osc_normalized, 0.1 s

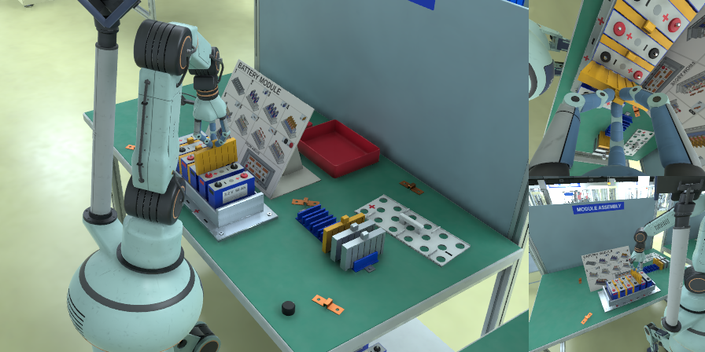R 234 208 208, 7 1 -100, 100 0 7, 9, tips 0 -12 144, 12 6 145, -11 6 145. Base. Camera -502 -1191 1153, 45 70 -56, 84 -54 0

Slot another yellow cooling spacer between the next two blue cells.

[-0.001, 0.003, -0.082, -0.001, -0.005, 0.000, 1.00, 0.000, 0.000, 0.000, 0.000, 0.000, 0.000, 0.000, 0.000, 0.000, 0.000, 0.000, 0.000]
